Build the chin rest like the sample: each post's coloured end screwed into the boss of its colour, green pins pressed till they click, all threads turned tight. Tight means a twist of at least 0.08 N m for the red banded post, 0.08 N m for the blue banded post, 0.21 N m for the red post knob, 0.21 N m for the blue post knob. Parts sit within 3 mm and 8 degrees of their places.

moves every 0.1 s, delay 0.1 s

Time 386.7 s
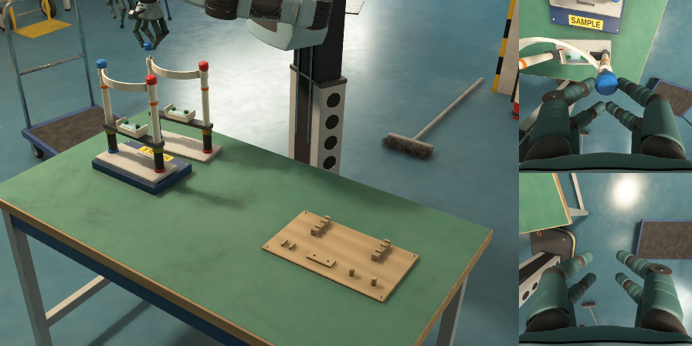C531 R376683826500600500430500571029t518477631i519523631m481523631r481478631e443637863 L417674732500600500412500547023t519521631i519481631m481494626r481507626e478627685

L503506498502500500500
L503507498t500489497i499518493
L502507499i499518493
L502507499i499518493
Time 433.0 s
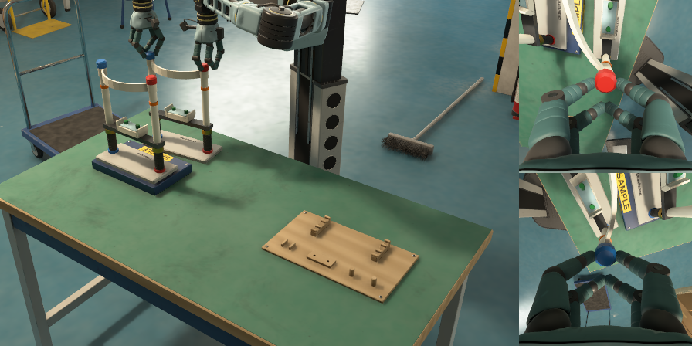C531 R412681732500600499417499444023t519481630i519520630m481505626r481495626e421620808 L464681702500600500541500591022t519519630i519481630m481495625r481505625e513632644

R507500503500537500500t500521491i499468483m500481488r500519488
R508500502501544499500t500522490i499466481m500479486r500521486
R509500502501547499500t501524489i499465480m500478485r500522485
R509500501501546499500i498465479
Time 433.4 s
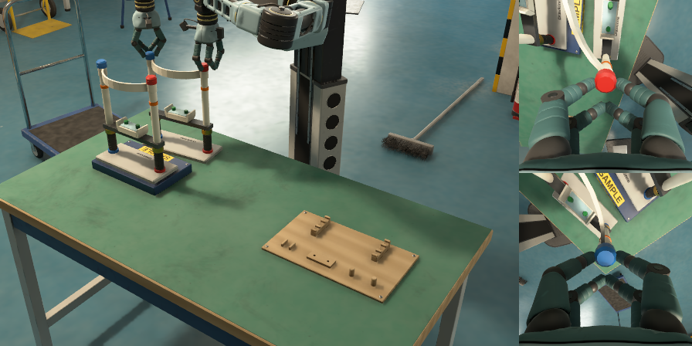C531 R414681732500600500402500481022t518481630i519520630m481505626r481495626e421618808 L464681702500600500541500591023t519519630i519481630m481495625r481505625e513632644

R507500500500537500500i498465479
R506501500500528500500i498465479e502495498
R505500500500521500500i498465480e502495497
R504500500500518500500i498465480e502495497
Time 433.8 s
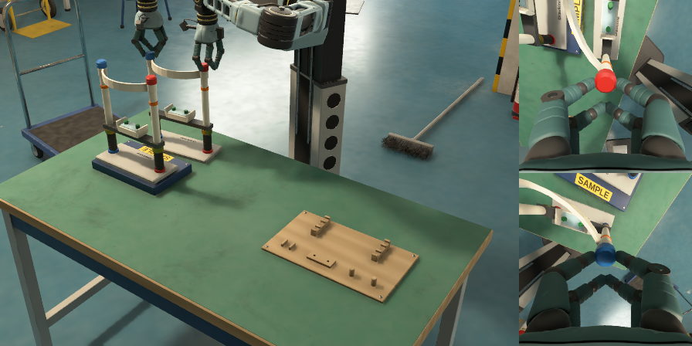C531 R416681732500600500402500521022t518481630i519520630m481505626r481495626e422617808 L464681702500600500541500591023t519519630i519481630m481495625r481505625e513632644

R504500499500517499500i498464480
R504501499500517499500i498464480
R504501499500517500500i498464480
R500499501500496500500t501523490i498464480
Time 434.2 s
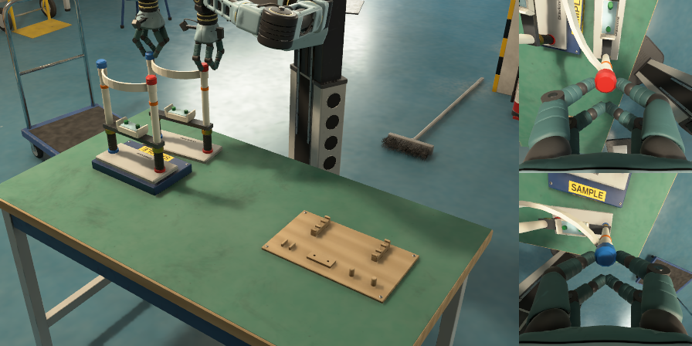C531 R417681732500600500408500540022t518481630i519520630m481505626r481495626e423615808 L464681702500600500541500591023t519519630i519481630m481495625r481505625e513632644

Ri498464480
Ri498464480
Ri498464480
Ri498465480
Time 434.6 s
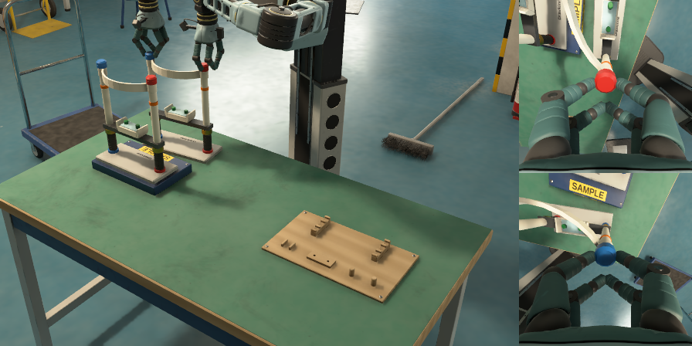C531 R417681732500600500406500534022t519481630i519519630m481505626r481495626e422616808 L464681702500600500541500591023t519519630i519481630m481495625r481505625e513632644

R502500500500503500500i498465480 L501500500500502500500
R502500500500509500500i498465480 L500500500500508500500
R503500499500515500500i498464480 L499500499500515500500
R504501499499519500500i498464480 L499501498500519500500
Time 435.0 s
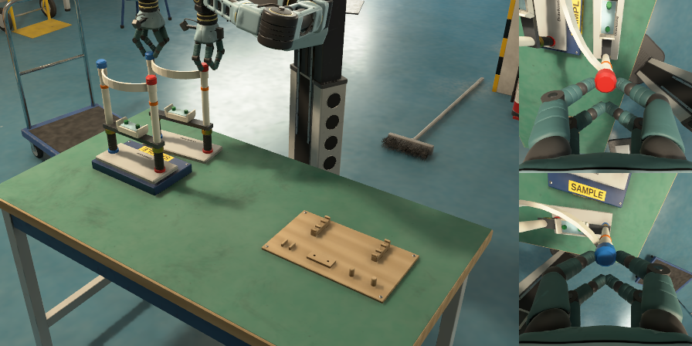C531 R417681732500600500408500539022t519481630i519520630m481505626r481495626e422616808 L464681701500600500545500589022t519519630i519481630m481495625r481505625e513632644

R504501499499518500500i498464480 L498501499500519500500
R503501500500513500500i498464480 L499501500500513500500
Ri498464479
Ri498464479
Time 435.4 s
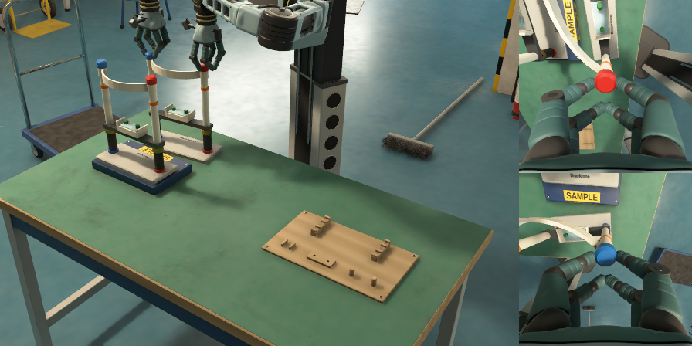C531 R418681732499600500416500554022t518481630i519520630m481505626r481495626e423615808 L463681701500600500560500580023t520519630i519481630m481495625r481505625e513633644

Ri498464479
Ri498464479 Lt499476490i501538478
Rt501520492i498469484m500481488r500519488 Lt499480492i501533483m500517490r500483490
R501501500t500509497i499486495m500492496r500508496 Lt499491497i500515495m500507496r500492496
R501502500t500499500i500501500m500501500r500499500 L500502501t500501500i500499500m500499500r500501500
Rt500497500i500503500m500503500r500497500e501498498 Lt500503500i500497500m500497500r500503500
Rt500495500i500504500m500504500r500496500 Lt500504500i500496500m500496500r500504500
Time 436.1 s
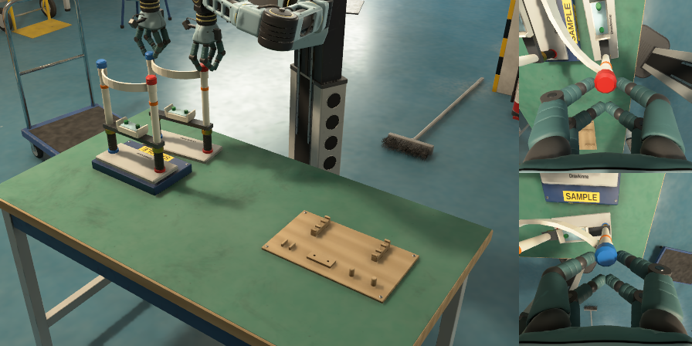C531 R418681732499600500417500555026t518480630i519522630m481507627r481493627e423615807 L463681701500600500561500579026t520521630i519479630m481493626r481507626e513633644

Rt501485501i500514501m500521503r500480503 Lt500515500i500486500m500480503r500520503
R501499501t501480501i500517501m500527504r500474504 L501499501t499520501i500483500m500474505r500526505
R502488501t501488500i500512500m500524503r500476503 L502488501t499512501i500487500m500476504r500524504
R502474503500499500500t500496500m500515501r500485501 L503474500500499500500i500494500m500485502r500515502
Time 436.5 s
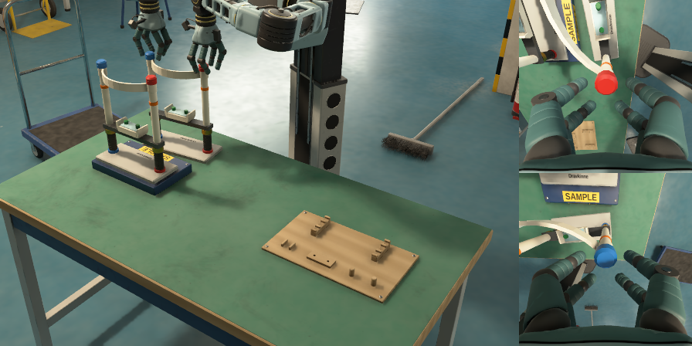C531 R418682731500600500417500556056t519463631i519535631m481527630r481474630e423615807 L463682701500600500561500579056t519538631i519466631m481474629r481526630e513633644

R500465512499489500500r500492501 L510465495500489500500m500492501r500508501
R499463524500476500500m500504500 L520463487500476500500t500499500
R498470535500464500500r500497500 L529470481500464500500r500503500
R498478542500457500500e502502539 L534478476500457500500m500498500e542491489
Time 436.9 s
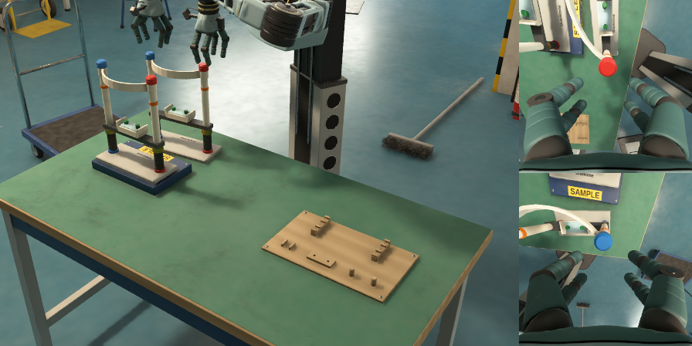C531 R418671736500600500409500542060t518462631i519538631m481537631r481463631e424612811 L466671698500600500549500587060t519538631i519462631m481463631r481537631e516630643

R498485545500453500500r500499500e503506542 L536485474500453500500
R498488546501451500500e505508542 L537488473500451499500m500499500
R498489546501452500500e506511540 L537490474500451499500
R498490544501453500500e507512538 L536490475500453499500
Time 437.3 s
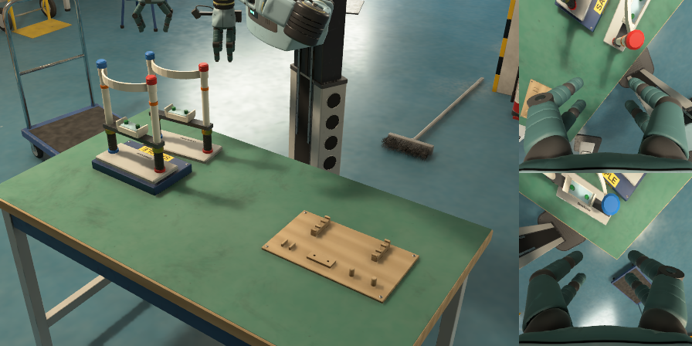C531 R417666750499600499400499491060t518462631i519538631m481537631r481462631e425614825 L478666689499600500499500600059t519538631i519462631m481462631r481538631e531628639

R498492539501459500500e507511533 L532491478500459499500
R498493532501466500500 L527493482500466499500
R499495522501477500500 L518496488499477499500
hold
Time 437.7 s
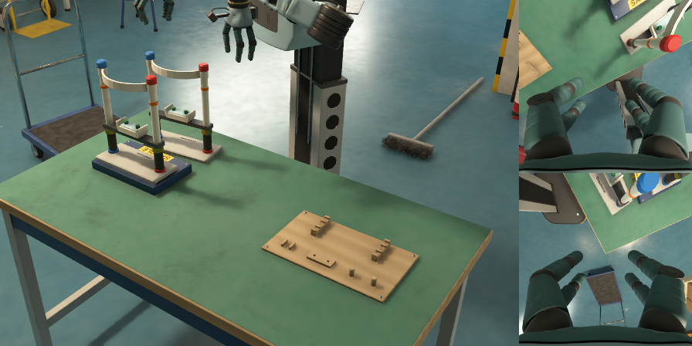C531 R416663762499600499414499449060t518462631i519538631m481537631r481462631e428617837 L488663682499600500455499589059t519538631i519462631m481462631r481538631e545629638

hold
hold
L501499500
R501500501 L502499500500500500500
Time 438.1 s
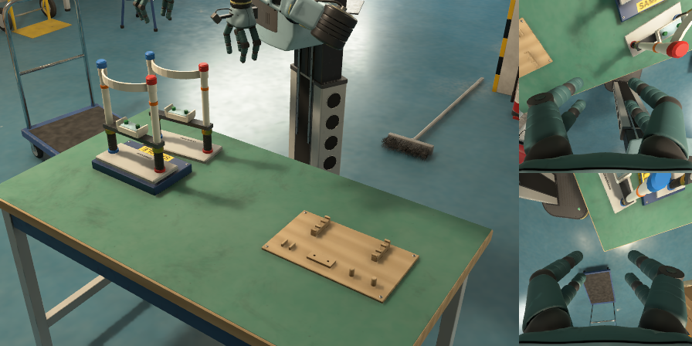C531 R416663764500600500418500443060t518462631i519538631m481537631r481462631e428618839 L489663681500600500449500586059t519538631i519462631m481462631r481538631e548630638

hold
hold
hold
hold
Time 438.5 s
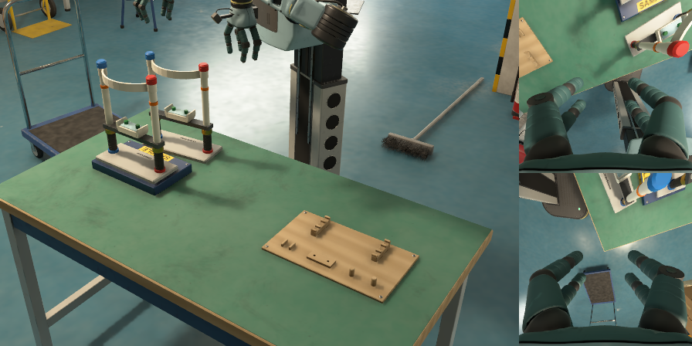C531 R416663764500600500418500443060t518462631i519538631m481537631r481462631e428618839 L489663681500600500449500586059t519538631i519462631m481462631r481538631e548630638

hold
hold
hold
hold
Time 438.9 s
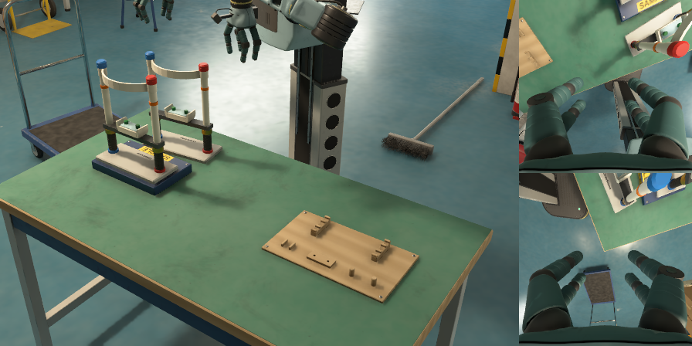C531 R416663764500600500418500443060t518462631i519538631m481537631r481462631e428618839 L489663681500600500449500586059t519538631i519462631m481462631r481538631e548630638

hold
hold
hold
hold
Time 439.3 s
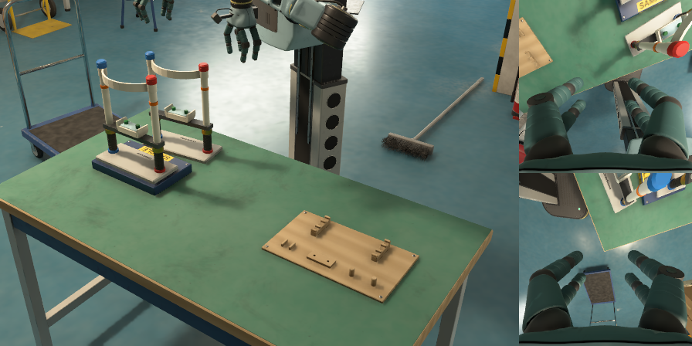C531 R416663764500600500418500443060t518462631i519538631m481537631r481462631e428618839 L489663681500600500449500586059t519538631i519462631m481462631r481538631e548630638

done
